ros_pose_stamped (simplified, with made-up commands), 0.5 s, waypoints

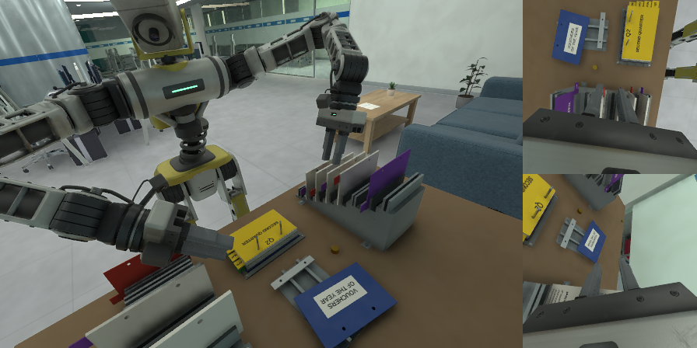R 526 -142 239, 48 73 -49, 43 29 85, 31. L 461 210 241, 7 -33 -94, -99 11 -11, 25. Base. Camera 795 -216 544, -71 45 -54, 59 80 -11
right_pose: {position: {x: 0.5263, y: -0.1418, z: 0.2385}, orientation: {x: 0.329, y: 0.797, z: 0.498, w: 0.094}}
right_gripper: {position: 0.0312}
left_pose: {position: {x: 0.4611, y: 0.2103, z: 0.2413}, orientation: {x: 0.650, y: -0.741, z: 0.147, w: 0.084}}
left_gripper: {position: 0.0254}
base: {forward: 0.0000, left: 0.0000, turn_left: 0.000}

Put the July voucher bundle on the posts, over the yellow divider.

right_pose: {position: {x: 0.5257, y: -0.1401, z: 0.2384}, orientation: {x: 0.328, y: 0.796, z: 0.500, w: 0.096}}
left_pose: {position: {x: 0.4787, y: 0.3209, z: 0.2309}, orientation: {x: 0.709, y: -0.706, z: 0.000, w: 0.002}}
